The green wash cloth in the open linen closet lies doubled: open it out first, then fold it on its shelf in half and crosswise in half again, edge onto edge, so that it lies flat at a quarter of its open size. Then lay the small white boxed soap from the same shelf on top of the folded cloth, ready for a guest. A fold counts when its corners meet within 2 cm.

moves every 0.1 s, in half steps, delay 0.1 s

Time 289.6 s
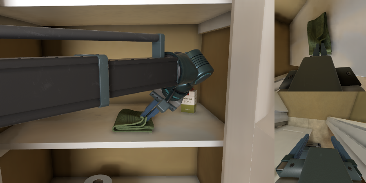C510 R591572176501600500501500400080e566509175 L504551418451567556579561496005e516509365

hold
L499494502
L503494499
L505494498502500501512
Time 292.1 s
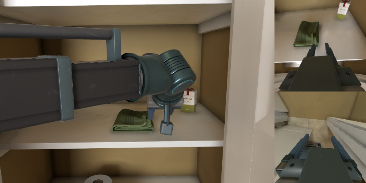C510 R591572176501600500501500400080e566509175 L514546403497558581600500504033e496509336

L484494515501500498494
L471490531503500499490
L460492544
L456496548500500500489
L464506541494500499500
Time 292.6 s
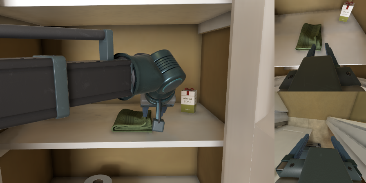C510 R591572176501600500501500400080e566509175 L507545411497557582600500504024e490509343

L476516524487500499500
L488522512485500500500
L495524502483500499500
L498520499485500500500
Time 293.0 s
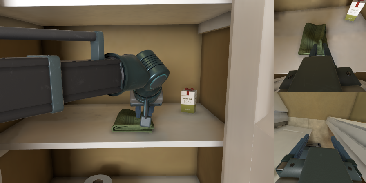C510 R591572176501600500501500400080e566509175 L503550416497564577600500504022e488509349

L499514497489500500500
L499506497494500499500
L498502499496500498490
L500498500498500499490
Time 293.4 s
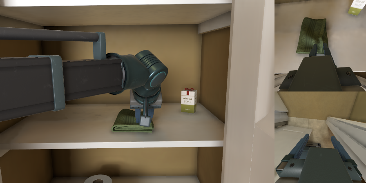C510 R591572176501600500501500400080e566509175 L503553416497569572600500504022e488509351

L501496498
L501496498
L503496499
L503496499500500500494
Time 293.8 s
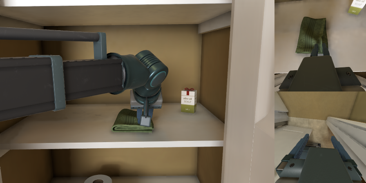C510 R591572176501600500501500400080e566509175 L503553416497570572600500504012e488509352

L504496500500500500494
L504496500500500500494
L505496498
hold
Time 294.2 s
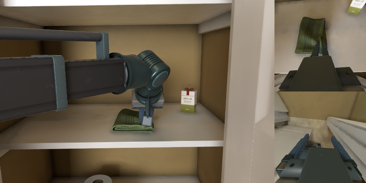C510 R591572176501600500501500400080e566509175 L505553416497570572600500504003e490509352

L503496499500500500495
hold
hold
hold
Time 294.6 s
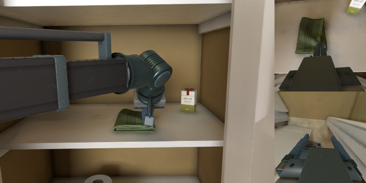C510 R591572176501600500501500400080e566509175 L505553416497570572600500504002e490509352

L494484499507502503500
L488472501514506508500
L485460504522506514500
L483450508524506520500
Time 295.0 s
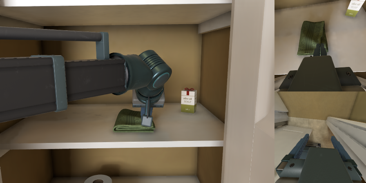C510 R591572176501600500501500400080e566509175 L504549416495563578600506501002e489509349

L488448508524504524500
L492454507521504527500
L505466504513502525500
L513480500505500522500
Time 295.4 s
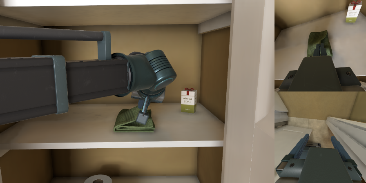C510 R591572176501600500501500400080e566509175 L503540418488550586597523500002e493509346

L512488499501500516500
L505494498
hold
hold
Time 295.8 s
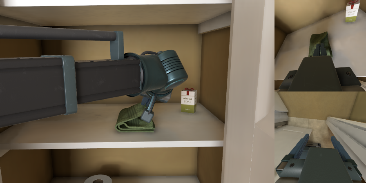C510 R591572176501600500501500400080e566509175 L505540418484548586595530501002e496509346

L498496499499500502500
hold
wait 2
L503502499496500505500
L506510496490500508500
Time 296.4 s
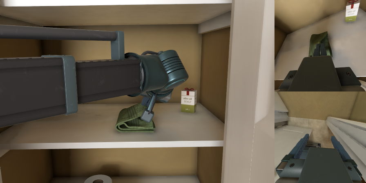C510 R591572176501600500501500400080e566509175 L505540418483549586595532500002e497509346

L509518495485500513500
L509522495482500516500
L506524496479498517500
L504526495477496516500
